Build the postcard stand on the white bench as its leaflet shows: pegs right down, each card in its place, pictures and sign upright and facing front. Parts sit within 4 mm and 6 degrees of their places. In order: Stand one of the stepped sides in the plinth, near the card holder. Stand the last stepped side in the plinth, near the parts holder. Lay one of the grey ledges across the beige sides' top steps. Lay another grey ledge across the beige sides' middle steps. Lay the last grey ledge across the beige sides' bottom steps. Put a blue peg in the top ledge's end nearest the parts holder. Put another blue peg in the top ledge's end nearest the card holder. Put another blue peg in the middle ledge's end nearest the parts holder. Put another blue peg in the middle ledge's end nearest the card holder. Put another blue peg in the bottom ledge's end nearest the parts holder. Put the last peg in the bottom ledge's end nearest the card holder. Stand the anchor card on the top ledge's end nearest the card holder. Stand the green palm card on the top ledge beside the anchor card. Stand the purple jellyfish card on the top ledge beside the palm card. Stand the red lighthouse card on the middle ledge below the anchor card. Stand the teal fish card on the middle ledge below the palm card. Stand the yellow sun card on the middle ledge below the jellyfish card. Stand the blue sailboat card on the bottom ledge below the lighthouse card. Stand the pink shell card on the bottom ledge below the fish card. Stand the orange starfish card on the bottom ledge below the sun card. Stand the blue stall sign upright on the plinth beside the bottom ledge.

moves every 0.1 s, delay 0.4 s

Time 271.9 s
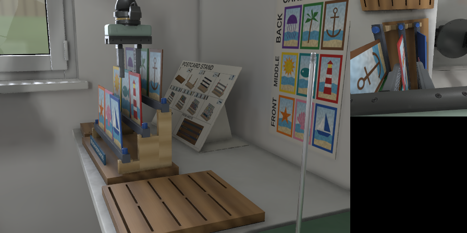C513 R476525472500600500409500459030e392432465

R478471519496500498500
R471473523495500498500
R468475524495500498500
R466477525494500498500
R465480526494500498500
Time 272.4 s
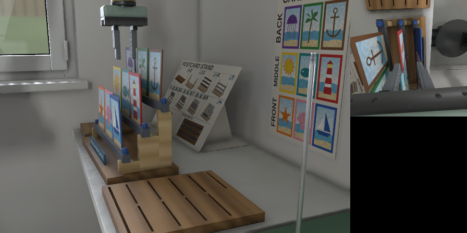C513 R470510478502600496409500459030e383429464

R465482527494500498500
R465483528494500498500
R464485528494500498500
R463487528494500498500
R464489528494500498500
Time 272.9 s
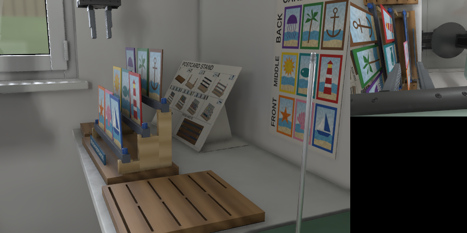C513 R451498492507599485409501459030e368426460

R466491527495500498500
R468494525496500499500
R475497519
R484500513499500500500
R492501506499500500500
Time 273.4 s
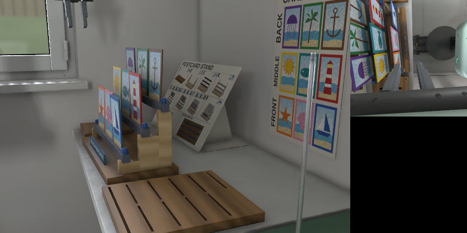C513 R431491507512596475409500459030e361425458

hold
hold
hold
hold
hold
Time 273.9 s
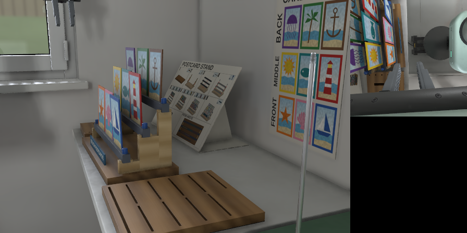C513 R423490513513595472409500459030e360425459

hold
hold
hold
hold
hold
